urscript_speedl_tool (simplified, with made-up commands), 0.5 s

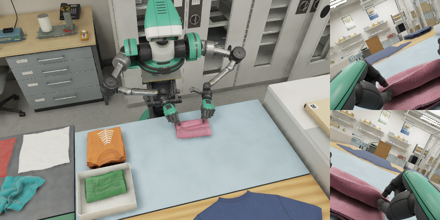R 75 1233 1095, 39 79 -48, 14 -56 -81, 0, tips 19 40 122, 16 59 124, 6 45 63, -10 43 56, -22 42 51. L 227 1235 1122, -18 80 -58, -16 55 82, 0, tips 17 -39 123, 16 -57 125, 6 -45 62, -10 -43 56, -22 -42 51. Base. Camera 2077, 0 71 70, 100 1 0

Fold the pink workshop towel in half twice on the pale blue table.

right: speedl(in_tool([-0.002, -0.003, -0.003, 0.06, -0.01, 0.01]), a=5)
right: rq_move(255)
right: set_thumb([-0.001, 0.002, 0.000])
right: set_index([0.000, 0.000, 0.000])
right: set_middle([0.000, 0.000, 0.000])
right: set_ring([0.000, 0.000, 0.000])
right: set_little([0.000, 0.000, 0.000])
left: speedl(in_tool([0.000, 0.001, -0.002, -0.05, 0.00, -0.02]), a=5)
left: rq_move(255)
left: set_thumb([-0.001, 0.014, 0.007])
left: set_index([-0.002, -0.012, 0.008])
left: set_middle([0.000, 0.000, 0.002])
left: set_ring([0.000, 0.000, 0.000])
left: set_little([0.000, 0.000, 0.000])
set_base([0.000, 0.000, 0.000])
